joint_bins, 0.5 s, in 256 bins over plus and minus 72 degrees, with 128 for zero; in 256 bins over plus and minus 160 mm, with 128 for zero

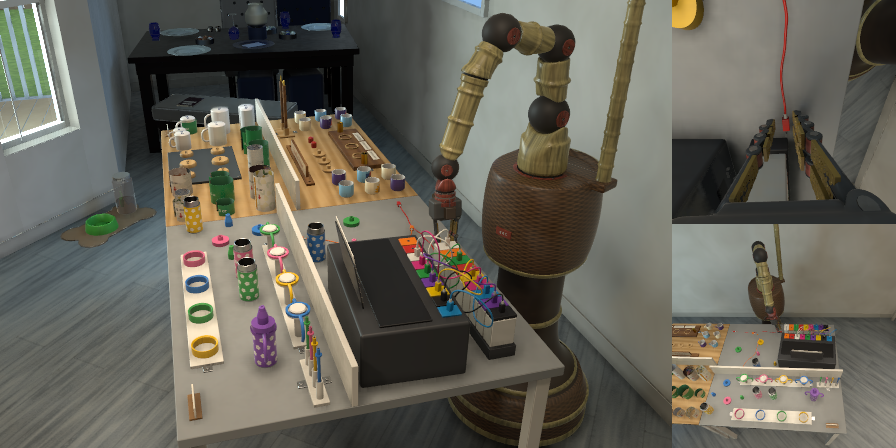R joints 10 3 61 97 32 18 -105, 454 -29 46, 8 15 -99, -90 43 -1, 28. Torso joints 287. Base. Camera 1840 1162 1102, -55 -69 -47, -78 63 -1

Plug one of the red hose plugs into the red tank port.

128 130 129 126 127 129 126 55 128 128 128 128
